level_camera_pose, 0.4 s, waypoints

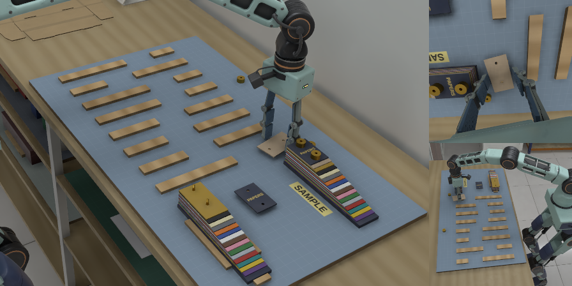R 190 851 1174, 0 100 0, -71 0 70, 55. Base. Camera 894, 3 60 80, 100 -5 0
R547713544500600500429500570055 B500500500

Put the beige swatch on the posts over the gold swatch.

R547714544500600500429500570055
